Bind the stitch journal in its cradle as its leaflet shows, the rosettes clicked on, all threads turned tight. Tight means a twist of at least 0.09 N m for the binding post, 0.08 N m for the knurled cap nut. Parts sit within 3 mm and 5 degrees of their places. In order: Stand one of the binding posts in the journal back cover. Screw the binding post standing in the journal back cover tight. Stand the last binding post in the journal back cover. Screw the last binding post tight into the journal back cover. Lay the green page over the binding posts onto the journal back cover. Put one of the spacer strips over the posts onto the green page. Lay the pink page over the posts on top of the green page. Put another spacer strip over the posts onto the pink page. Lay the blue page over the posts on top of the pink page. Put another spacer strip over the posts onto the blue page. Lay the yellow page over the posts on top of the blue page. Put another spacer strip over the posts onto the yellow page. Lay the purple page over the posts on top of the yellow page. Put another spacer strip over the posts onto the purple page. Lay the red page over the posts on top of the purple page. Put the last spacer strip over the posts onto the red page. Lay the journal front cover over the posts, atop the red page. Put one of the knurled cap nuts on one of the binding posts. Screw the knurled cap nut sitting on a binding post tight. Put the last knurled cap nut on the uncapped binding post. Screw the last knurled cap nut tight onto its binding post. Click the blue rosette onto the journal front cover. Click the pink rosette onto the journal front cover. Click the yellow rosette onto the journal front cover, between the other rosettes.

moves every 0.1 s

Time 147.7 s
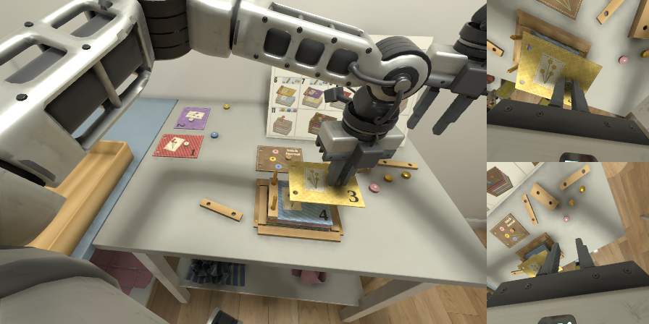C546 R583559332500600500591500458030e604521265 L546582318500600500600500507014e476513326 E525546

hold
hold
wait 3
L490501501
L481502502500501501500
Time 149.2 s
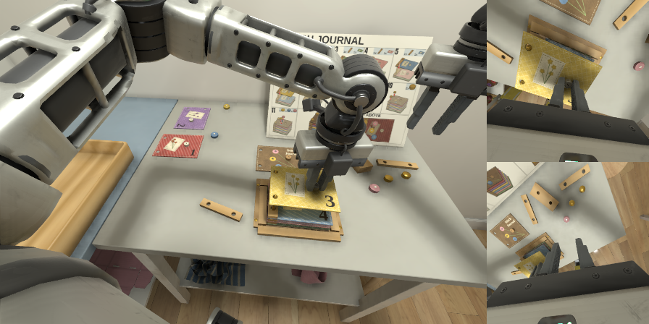C546 R583559332500600500591500458030e604521265 L537587319500600500600500506014e468515329 E525546

L500504500
hold
hold
hold
L500506500
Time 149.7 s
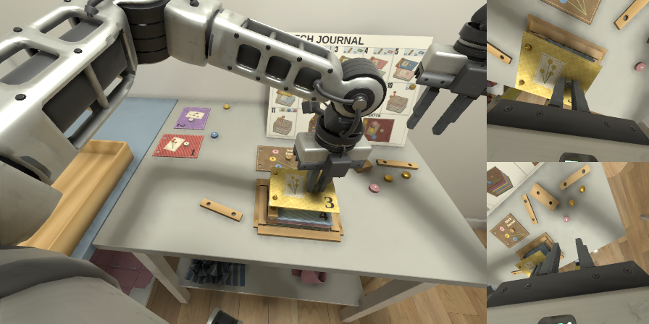C546 R583559332500600500591500458030e604521265 L537588319500600500600500506014e468515329 E525546

L500513500
L500517500
L501518500
L500514500
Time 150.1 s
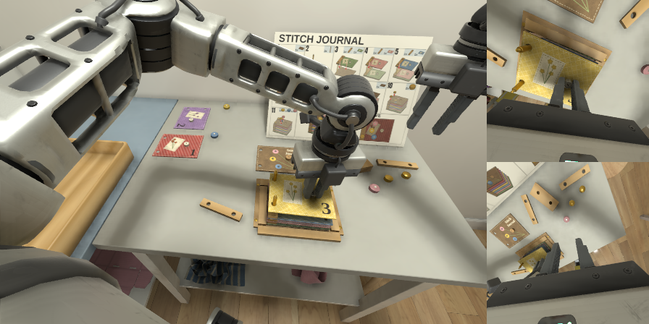C546 R583559332500600500591500458030e604521265 L537595319499600500600501506014e469519329 E525546

L500508500
hold
L500501500500500500513
hold
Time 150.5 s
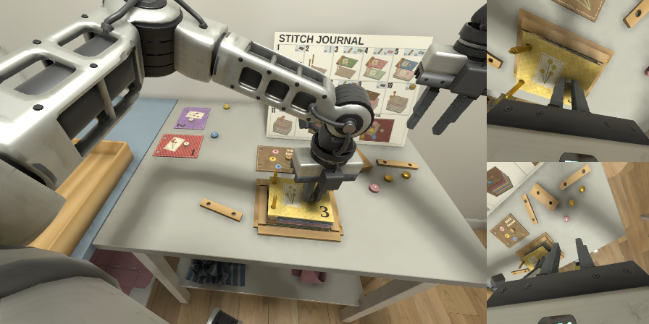C546 R583559332500600500591500458030e604521265 L537597319499600501600501506023e470520329 E525546

hold
hold
hold
hold
R497504505501500499500 L500492500
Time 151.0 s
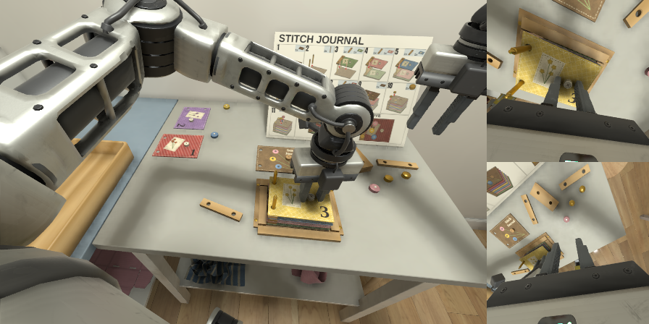C546 R583559333500600500591500458030e604521265 L537597319499600500600501506027e470520329 E525546

R492511512502500499500 L499483501
R483521521503500499500 L492470508501503500500e488480499
R476529530505500498500 L483463518502505500500
R471535535506500497500 L470471531503508500500
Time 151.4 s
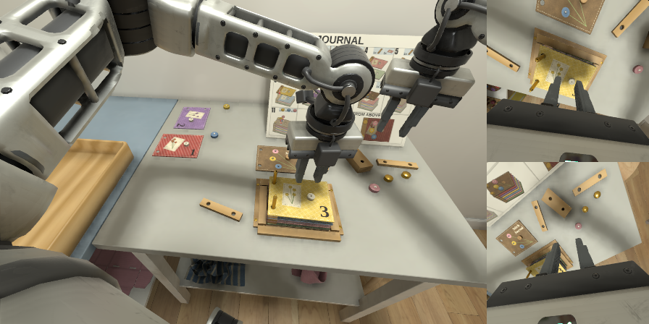C546 R575569343502600506591500458030e598524271 L532583325500600503600500501027e464513329 E525546

R469538538507500497500 L459485541504511500507
R469539538507500497500 L455492546505512500500
R472538535506500497500 L454494546506513500500
R481536525505500498500 L455494546506513499500
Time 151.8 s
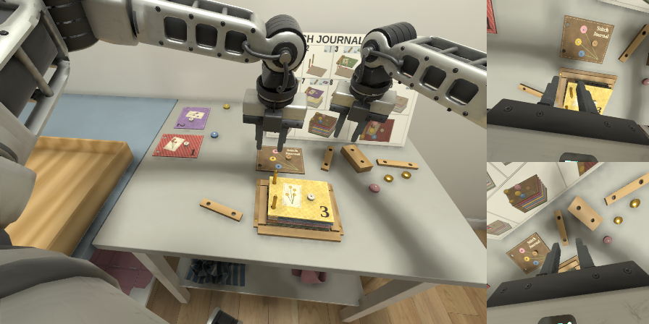C546 R562586358507599514591500458030e582531280 L512580344502599510598500482034e444512330 E525546

R489534514503500498500 L455495547505513499500
R496525506 L455496547505512499500e460504491
R499516502501500500500 L455498546505512499500e463504489
R501507500 L456500546506513498500
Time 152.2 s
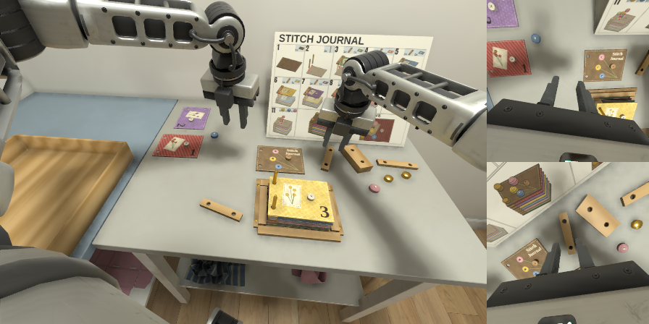C546 R561596360508598516590500457030e576537282 L493578364507598517593500464034e426514326 E525546

L456504546505513498500
L456507546505513498500
L456509545505513498500
L456509545505513498500
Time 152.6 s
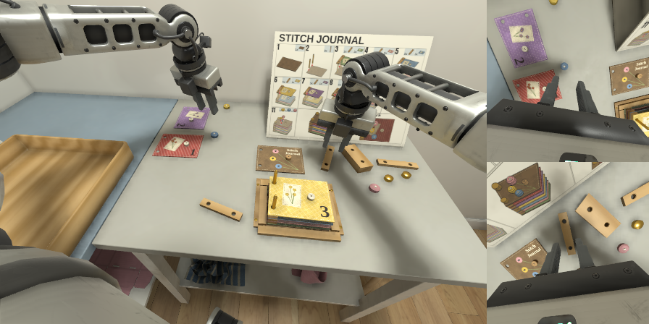C546 R561596360507598516590500457030e577537282 L473581383514597521585500447034e415520322 E525546

L456510545505512497500
L458511544505512497500e500509502
L461513541504512497500
L472519530503509498500
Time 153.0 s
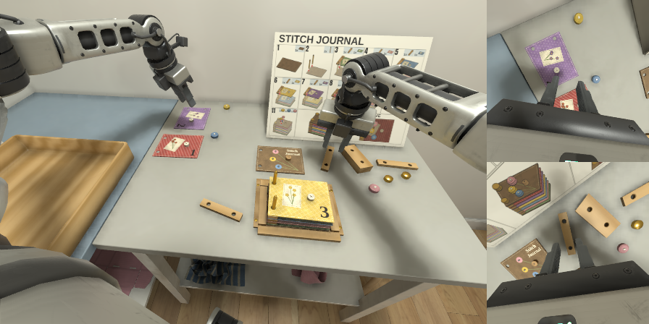C546 R561596360507598516590500457030e577537282 L455587401522595524575499433034e415525322 E525546

L483526518503505499500
L494522508
L499515502
L501507500500500500500
